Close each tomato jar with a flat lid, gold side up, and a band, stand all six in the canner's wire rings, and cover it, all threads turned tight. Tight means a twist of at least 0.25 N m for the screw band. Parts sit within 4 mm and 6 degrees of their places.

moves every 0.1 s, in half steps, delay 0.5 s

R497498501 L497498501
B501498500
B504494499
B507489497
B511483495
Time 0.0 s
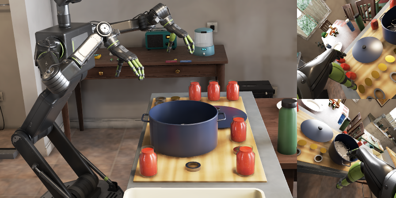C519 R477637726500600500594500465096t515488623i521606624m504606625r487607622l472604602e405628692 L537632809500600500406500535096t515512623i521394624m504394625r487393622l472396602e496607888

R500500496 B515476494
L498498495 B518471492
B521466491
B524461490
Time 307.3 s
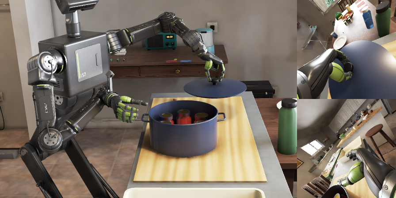C519 R489651664594511467468496405086t515496624i521597625m504597625r488598621l472596606e397684666 L574654760500600500402500480029t515475624i524431625m506431625r490457556l478458551e523598827

L449500426500520500500e507482449
L449504426500518500500e507488447
L450506429500518500500t503473491i498515496e508494445
L451506427500518500500e506494444
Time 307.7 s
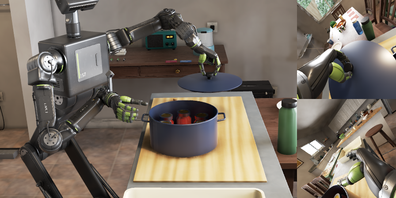C519 R489651664594511467468496405086t515496624i521597625m504597625r488598621l472596606e397684667 L566644747500600500400500494029t515475624i524431625m506431625r490457556l478458551e524594821

L451508427499518502500e504496441
L450508429497518501500e502500440
L450508429498518499500e499498441
L450508429500516500500e496498433
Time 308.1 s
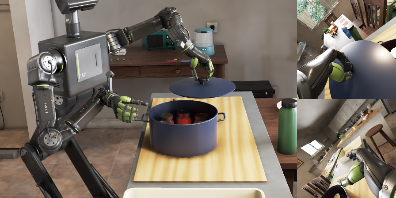C519 R489651664594511467468496406086t515496624i521597625m504597625r488598621l472596606e397684667 L556645730500600500400500509029t515475624i524431625m506432625r490457556l478458551e526590811

L452508429500514500500e493500434
L454506435498514499500e492502438
L462504447498512499500e493506449
L473502460500508500500e493504460
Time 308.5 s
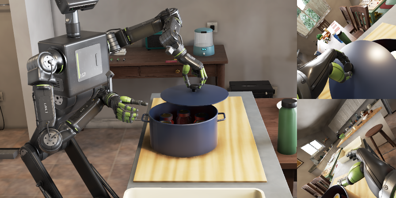C519 R489651664594511467468496405086t515496624i521597625m504597625r488598621l472596606e397683667 L546648715500600500402500522029t515475624i524431625m506432625r490457556l478458551e527590798

L484500480t502474492m500512496e495502476
Le499500493
L498492504498500499500
hold
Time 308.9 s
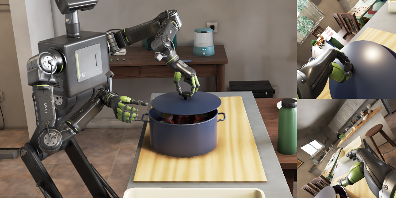C519 R489651664594511467468496406086t515496624i521597625m504597625r488598621l472596606e398684667 L536651699500600500405500533029t515475624i524431625m506432625r490457556l478458551e525590784

L499496502
L498506504t502475492i498513496m500511496
L498516506
L499518506
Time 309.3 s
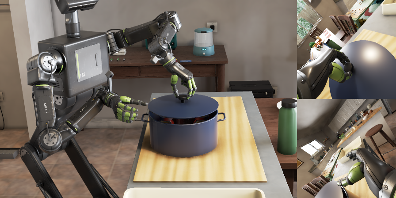C519 R489651664594511467468496405086t515496624i521597625m504597625r488598621l472596606e397683667 L534652695500600500406499535029t515475624i524431625m506431625r490457556l478458551e525590779

L500514504
L499510502
L497508501
L497506501
